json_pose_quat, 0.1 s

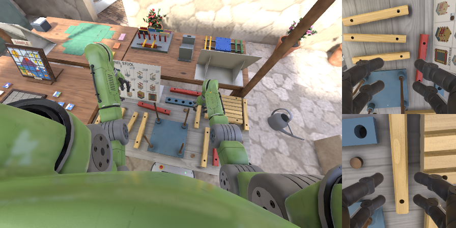R 563 -108 113, -1 1 -100, -5 -100 -1, 42, tips 19 -29 146, 18 29 146, -18 29 147, -18 -29 147. L 444 366 332, 0 0 -100, 99 -11 0, 42, tips 18 29 147, 18 -29 147, -18 -29 146, -18 29 147. Base. Camera 95 14 910, 43 9 -90, 20 -98 0
{"right": {"position": [0.563, -0.108, 0.113], "rotation": [0.004, -1.000, 0.024, 0.003], "gripper": 0.042, "thumb": [0.019, -0.029, 0.146], "index": [0.018, 0.029, 0.146], "middle": [-0.018, 0.029, 0.147], "ring": [-0.018, -0.029, 0.147]}, "left": {"position": [0.444, 0.366, 0.332], "rotation": [0.001, 0.745, 0.667, 0.000], "gripper": 0.042, "thumb": [0.018, 0.029, 0.147], "index": [0.018, -0.029, 0.147], "middle": [-0.018, -0.029, 0.146], "ring": [-0.018, 0.029, 0.147]}, "base": [0.000, 0.000, 0.000]}

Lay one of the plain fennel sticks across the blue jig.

{"right": {"position": [0.563, -0.107, 0.103], "rotation": [0.006, -1.000, 0.012, -0.004]}, "left": {"thumb": [0.018, 0.028, 0.147]}}
